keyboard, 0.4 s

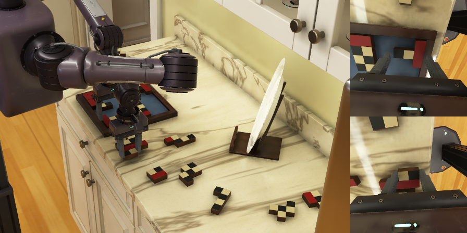R -139 1057 1391, 0 100 0, -87 0 -50, 46. L -212 1046 1590, 0 100 0, -88 0 -47, 77. Base. Camera 1096, 0 55 83, 100 0 0

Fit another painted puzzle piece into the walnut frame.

R> d49 r36 w25 q18 x10 L> a39 r25 w70 q18 x4
